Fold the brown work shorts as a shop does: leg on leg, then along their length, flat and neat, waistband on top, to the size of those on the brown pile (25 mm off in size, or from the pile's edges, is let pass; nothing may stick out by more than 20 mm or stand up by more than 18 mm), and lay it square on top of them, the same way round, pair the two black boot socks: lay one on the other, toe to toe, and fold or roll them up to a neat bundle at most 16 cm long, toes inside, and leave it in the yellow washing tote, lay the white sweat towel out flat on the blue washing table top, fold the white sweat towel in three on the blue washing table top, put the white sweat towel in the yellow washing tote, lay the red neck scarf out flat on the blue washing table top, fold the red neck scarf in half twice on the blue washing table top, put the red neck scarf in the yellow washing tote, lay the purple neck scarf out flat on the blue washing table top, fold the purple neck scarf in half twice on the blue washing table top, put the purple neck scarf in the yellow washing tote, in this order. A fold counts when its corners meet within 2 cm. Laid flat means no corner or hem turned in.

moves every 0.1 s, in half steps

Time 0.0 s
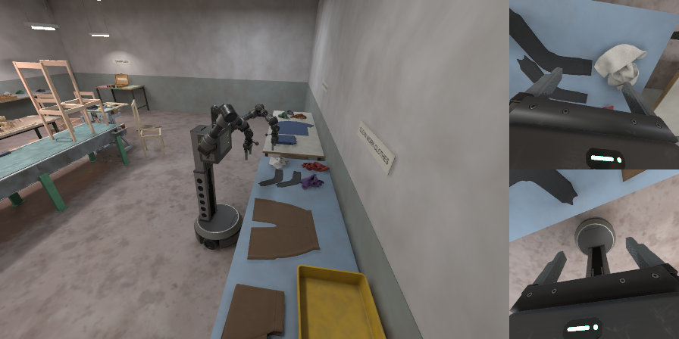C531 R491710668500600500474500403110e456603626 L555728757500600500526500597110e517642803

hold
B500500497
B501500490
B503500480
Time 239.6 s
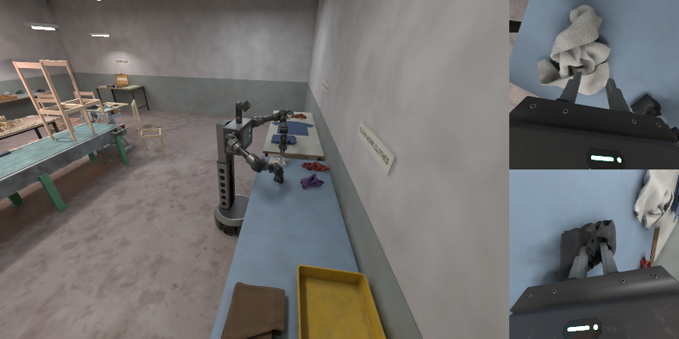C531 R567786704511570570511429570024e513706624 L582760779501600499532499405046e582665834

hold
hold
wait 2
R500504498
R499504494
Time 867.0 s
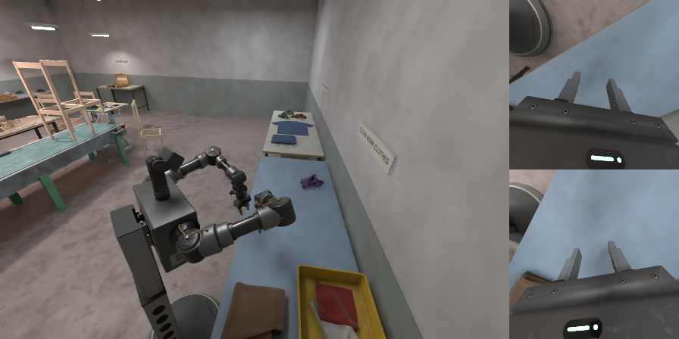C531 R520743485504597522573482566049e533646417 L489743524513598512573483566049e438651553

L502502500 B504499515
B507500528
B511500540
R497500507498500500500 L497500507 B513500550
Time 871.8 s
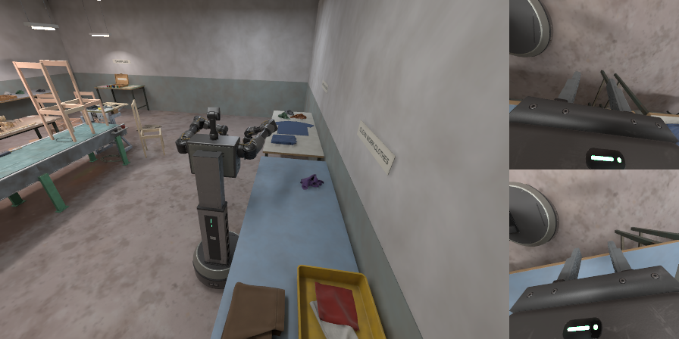C531 R482743729487598518506483598049e538646689 L432744736501599517507483598049e376651719

B511500500
B504500500
B501500496
B502500490
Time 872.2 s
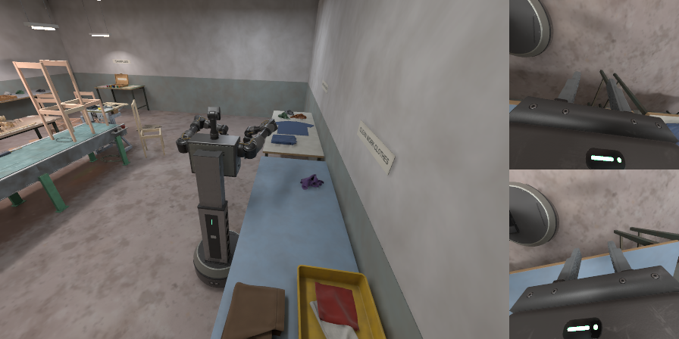C531 R483743730487598518507483598049e539646692 L433743737501598517507483598049e377651722

B504500482
B506500475
R505502503 L505502503 B507500469
B508500464
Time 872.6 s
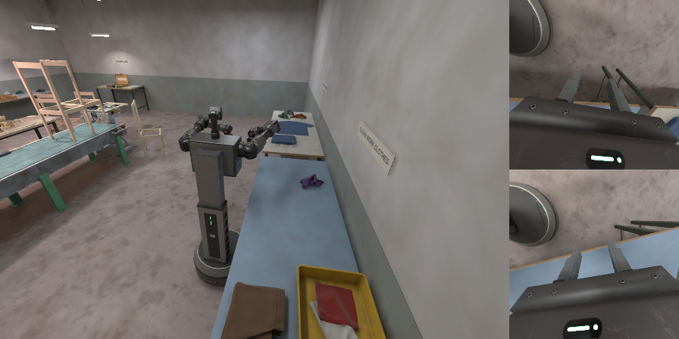C531 R493743729489598519515483597049e545646687 L445743740503599517515483597049e385651728

B510500458
R499498496 B512500451
R502500500500502500500 L502500500 B513500446
L502500502500502500500 B514500440
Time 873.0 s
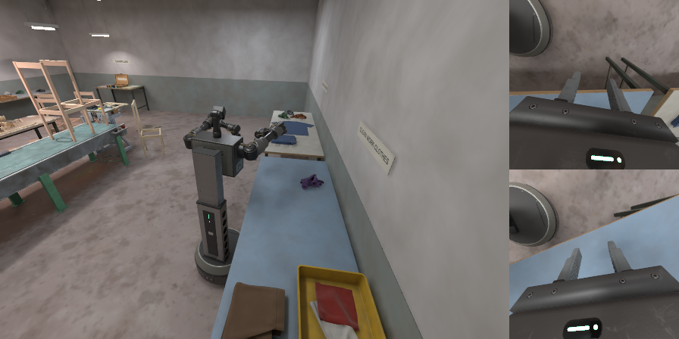C531 R513743722492598520530483594049e557646674 L466743740505599516529483594049e405651737

L502500500 B515499436
B516499431
R501500496 B517499429
B518499424
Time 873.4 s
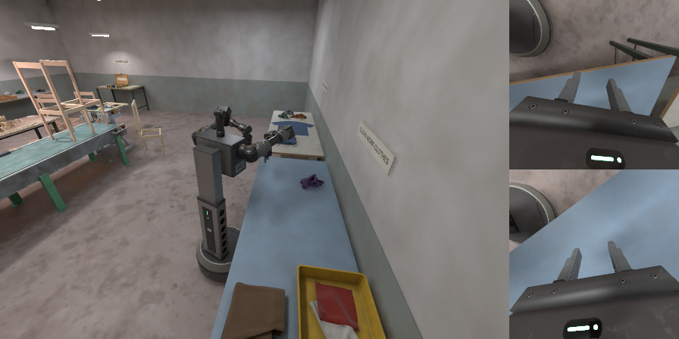C531 R538743709496598522549483586049e571646653 L496743736509598515549483586049e434651746

L502500500 B519499420
B519499419
B519499416
B520498414
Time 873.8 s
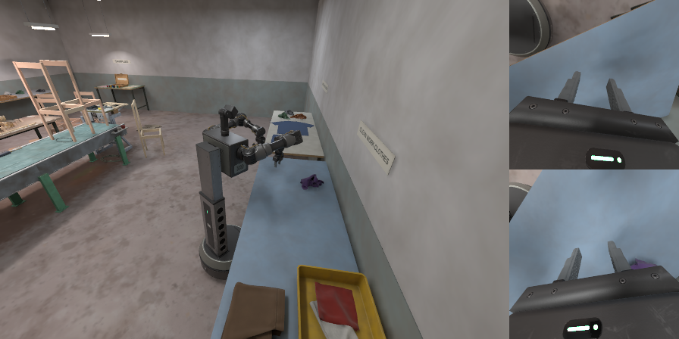C531 R563743687502598522568483571049e581646625 L529743724512599512568483571049e471651748

B520498415
B520498416
B520498416
B520498417
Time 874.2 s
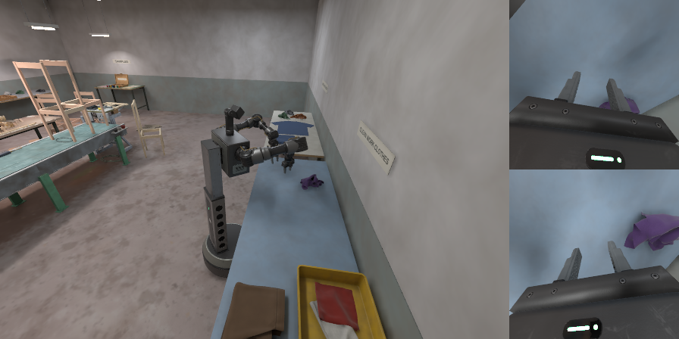C531 R582743658507598521584483551049e584646594 L559743703515599509584483551049e509651741

B520498418
B519498421
B518499423
B517499426
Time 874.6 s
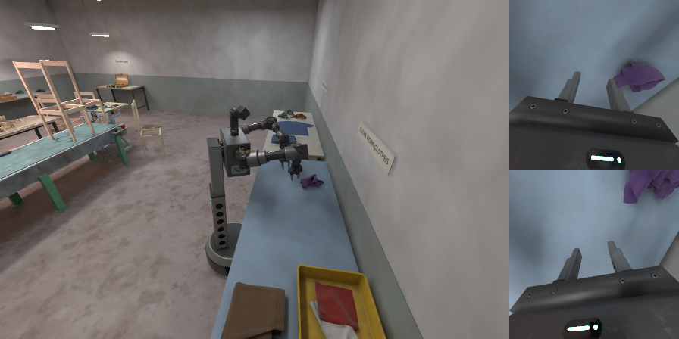C531 R593743628512598518594483530049e579646565 L581743677516599505594483530049e542651725

B517499428
B516499432
R500500500 B515499438
B514499442
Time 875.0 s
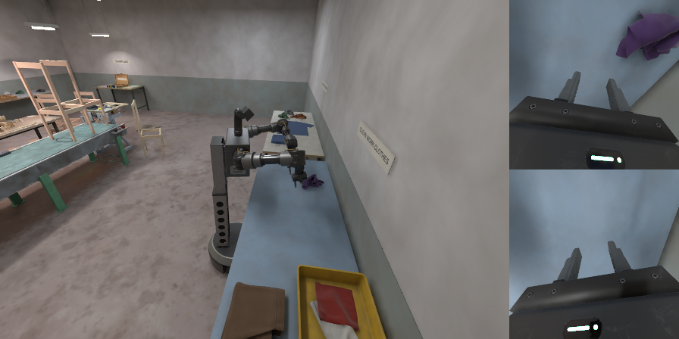C531 R597743601515598516598483511049e570646541 L595743651517599502598483511049e566651706

L498498502 B513499447
B511499454
R498498502 B509499459
L498500502 B508499466
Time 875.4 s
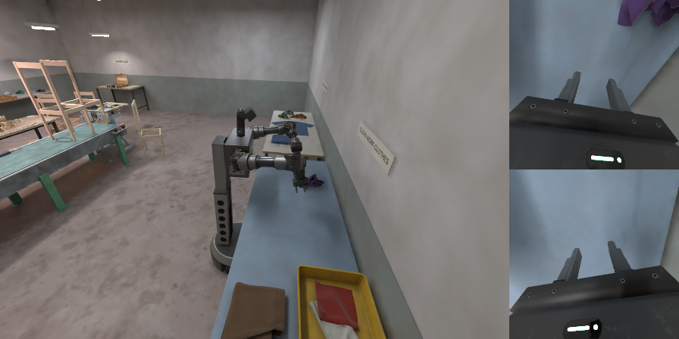C531 R596743583517598514598483497049e561646526 L600743633517599500598483497049e581651690

B507499472
R500500502 B505499479
B503499486
R501498504 L499500504500498500500 B502499492
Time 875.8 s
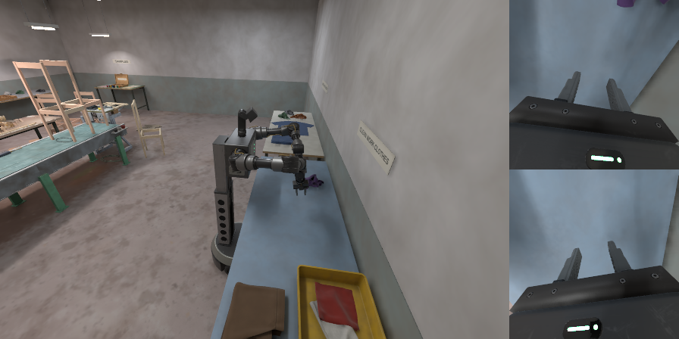C531 R595743576518598513598483492049e556646520 L602743625517599499598483492049e587651682

R499498504
hold
hold
hold
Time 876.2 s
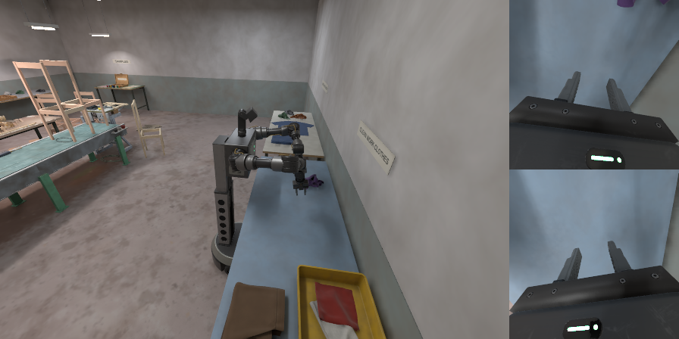C531 R595743576518598512598483491049e556646520 L602743626517599499598483492049e588651682

hold
L501502504500498500500 B500500500
L504504510500496500500
L509506517500492502500
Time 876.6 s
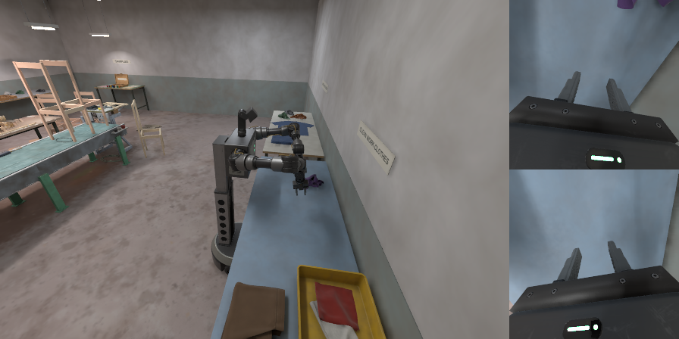C531 R595743576518598512598483491049e556646520 L603744627517599499598483494049e588652682

L512510522499488504500
L515518532499484504500
L518522540499480504497
L524528547497476507500
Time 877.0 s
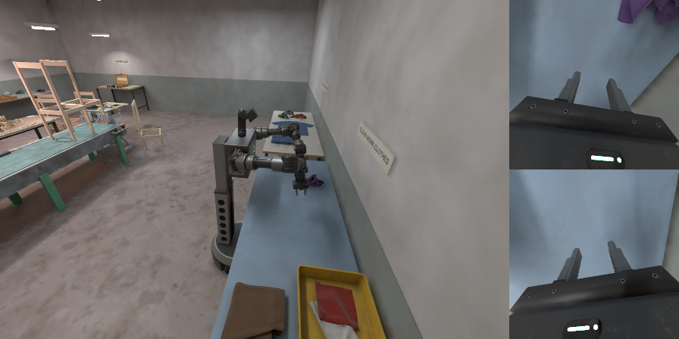C531 R595743576518598512598483491049e556646520 L606748634514599500599486507047e589654687

L524534551497470509500
L525538553497468509500
L526540550497468509500
L526544549497466509500
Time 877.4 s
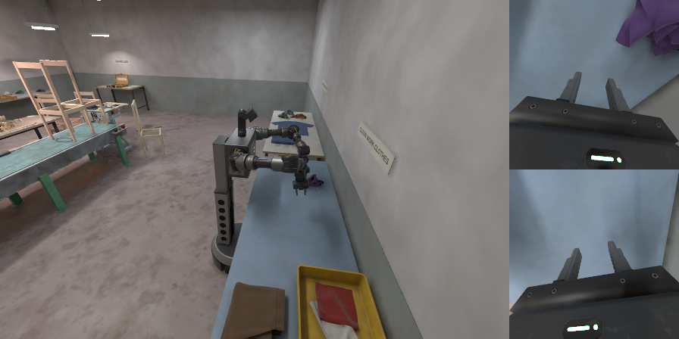C531 R595743576518598512598483491049e556646520 L612756644507600500595493529046e589661696

L524550547497464509496
L521552543499464508500
L518552538499464508500e500536510
L517554532499462506500e497538509
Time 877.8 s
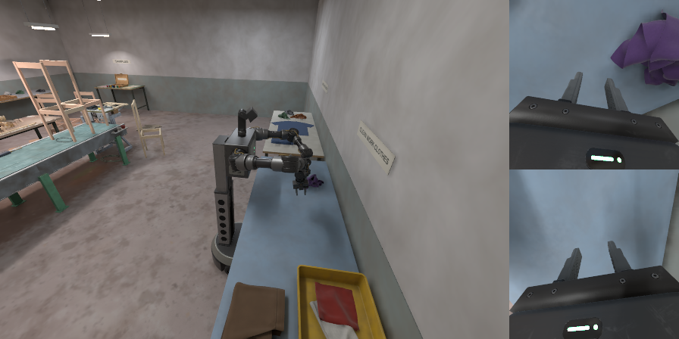C531 R595743576518598512598483491049e556646520 L616767653501600501585499553042e589670700

L518556525498462502497e497540507
L516558522498462500500
L513560520500462498500
L511562520500464500500
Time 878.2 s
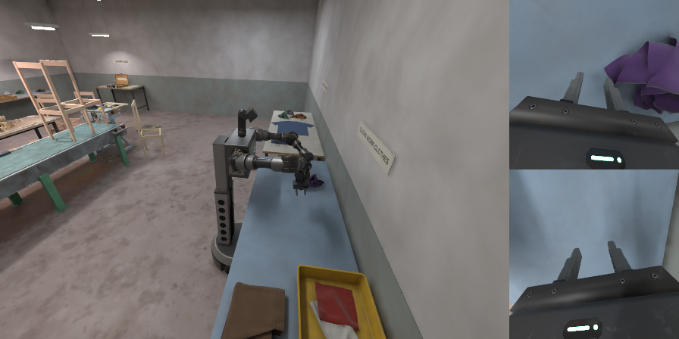C531 R595743576518598512598483491049e556646520 L620779657500600500567500575039e589679701

L511562518500468500497
L513554516500480498500
L513544516
L515526520
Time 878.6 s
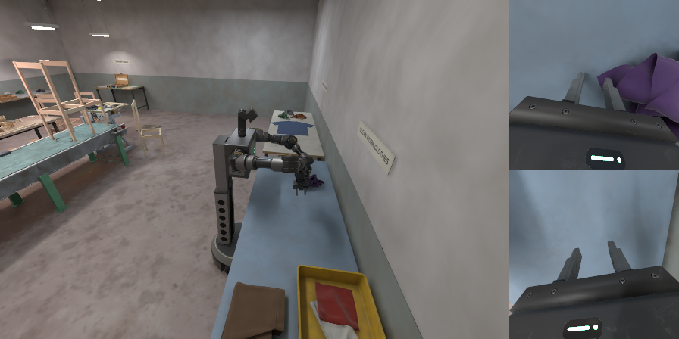C531 R595743576518598512598483491049e556646520 L622790661500600500557500582036e587688700

L514512522
L511502518500500500500
L508500513
hold
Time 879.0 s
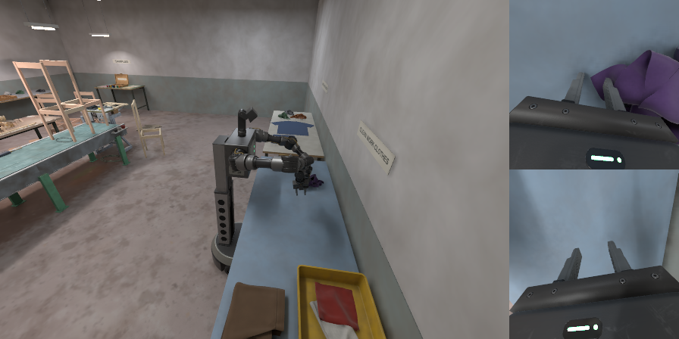C531 R595743576518598512598483491049e556646520 L624791664500600500557500582036e587689700

hold
hold
L503500504
L505502507
L506502509
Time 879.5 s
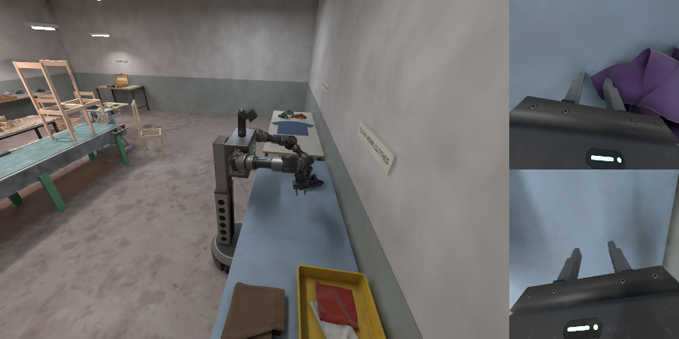C531 R595743576518598512598483491049e556646520 L625791665500600500557500582036e587689700

L505502507
hold
hold
L500500500
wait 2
L500502500
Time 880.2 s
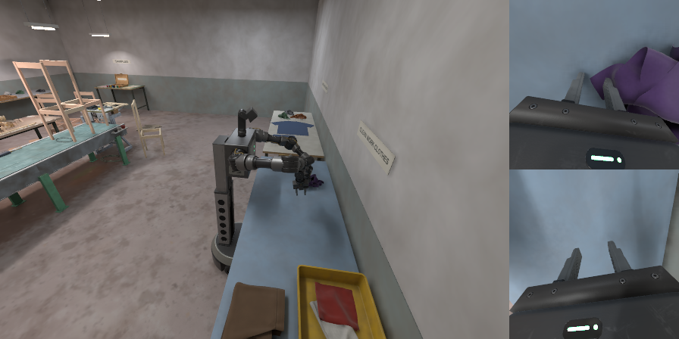C531 R595743576518598512598483491049e556646520 L626791666500600500557500582036e587689700

L500504500
L498506500
L498506500
L500506500
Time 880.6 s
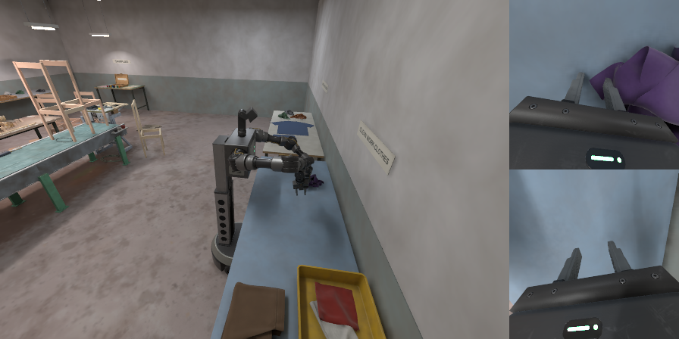C531 R595743576518598512598483491049e556646520 L626792666500600500557500582036e587690700

L500508500
hold
hold
hold
L498508500498500500496
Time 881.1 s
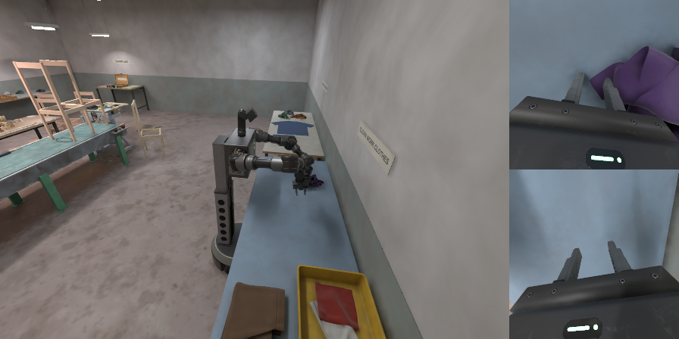C531 R595743576518598512598483491049e556646520 L626792666500600500557499582036e587690700

hold
L498506500
hold
L500506500500500502500
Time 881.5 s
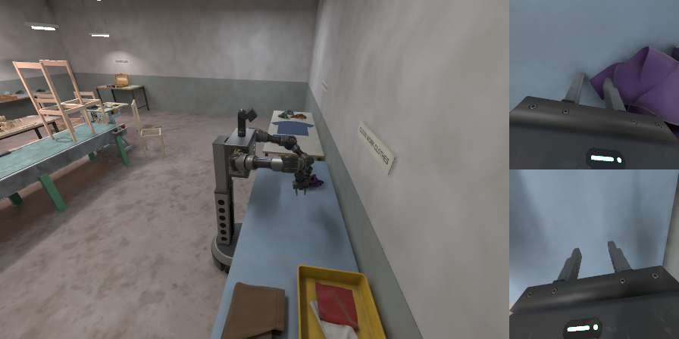C531 R595743576518598512598483491049e556646520 L626792666501600500557500582036e587690700

hold
hold
L498508500
L498506500498500500495
